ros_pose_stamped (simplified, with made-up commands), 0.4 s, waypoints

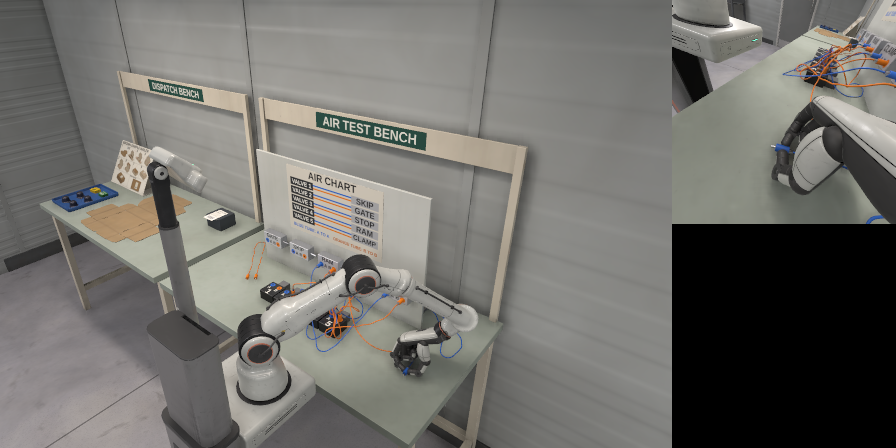R 467 -266 851, -37 -2 -93, -5 100 0, 0, tips 25 51 154, 26 79 156, 9 64 89, -14 60 80, -31 60 73. Base. Camera -580 -872 2063, 67 58 -46, 65 -76 -2
pose: {position: {x: 0.4668, y: -0.2662, z: 0.8505}, orientation: {x: 0.027, y: -0.982, z: 0.004, w: 0.189}}
gripper: {position: 0.0000}
thumb: {thumb_x: 0.0255, thumb_y: 0.0506, thumb_z: 0.1541}
index: {index_x: 0.0260, index_y: 0.0791, index_z: 0.1558}
middle: {middle_x: 0.0093, middle_y: 0.0636, middle_z: 0.0892}
ring: {ring_x: -0.0142, ring_y: 0.0603, ring_z: 0.0800}
little: {little_x: -0.0312, little_y: 0.0598, little_z: 0.0725}
base: {forward: 0.0000, left: 0.0000, turn_left: 0.000}

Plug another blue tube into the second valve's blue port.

pose: {position: {x: 0.4662, y: -0.2664, z: 0.8822}, orientation: {x: 0.026, y: -0.981, z: 0.004, w: 0.190}}
gripper: {position: 0.0003}
thumb: {thumb_x: 0.0255, thumb_y: 0.0607, thumb_z: 0.1502}
index: {index_x: 0.0279, index_y: 0.0696, index_z: 0.1522}
middle: {middle_x: 0.0093, middle_y: 0.0646, middle_z: 0.0877}
ring: {ring_x: -0.0147, ring_y: 0.0616, ring_z: 0.0784}
little: {little_x: -0.0312, little_y: 0.0598, little_z: 0.0710}
base: {forward: 0.0001, left: -0.0002, turn_left: 0.000}
